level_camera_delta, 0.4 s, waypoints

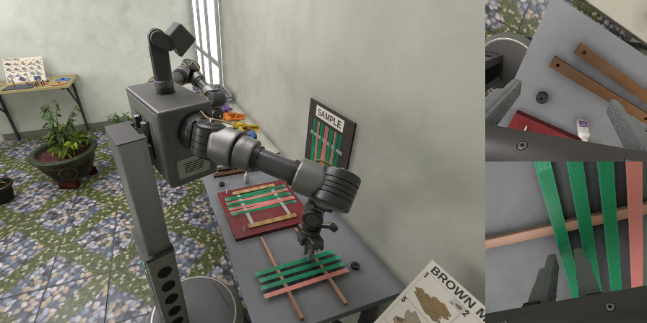R 230 865 746, 0 100 0, 31 0 -95, 21. L -162 731 1382, 0 100 0, 82 0 57, 110. Base. Camera 908, -1 51 86, 100 3 0

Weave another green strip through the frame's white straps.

R500519501500500500500 L500500500500500500500 B500500500
